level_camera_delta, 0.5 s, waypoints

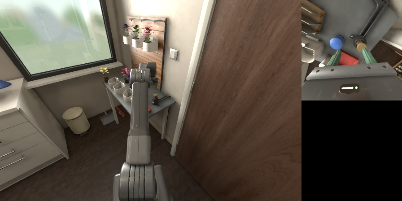R 10 567 874, 0 100 0, 96 0 -28, 69. Camera 715, 0 62 79, 100 0 0

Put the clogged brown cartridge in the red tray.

R536547485500500500485
